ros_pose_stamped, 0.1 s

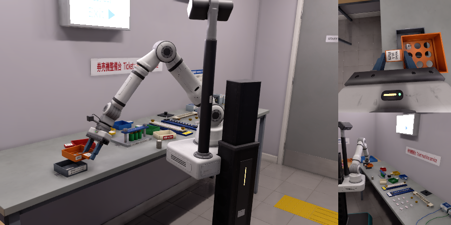R 158 613 75, -18 58 -80, 95 30 0, 48. Base. Camera -1088 1024 576, 81 -54 -22, -55 -84 4
pose: {position: {x: 0.1580, y: 0.6132, z: 0.0751}, orientation: {x: -0.561, y: -0.765, z: -0.189, w: 0.254}}
gripper: {position: 0.0483}
base: {forward: 0.0000, left: 0.0000, turn_left: 0.000}

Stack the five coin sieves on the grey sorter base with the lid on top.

pose: {position: {x: 0.1502, y: 0.6258, z: 0.0749}, orientation: {x: -0.561, y: -0.765, z: -0.190, w: 0.254}}
gripper: {position: 0.0364}
base: {forward: 0.0000, left: 0.0000, turn_left: -0.001}
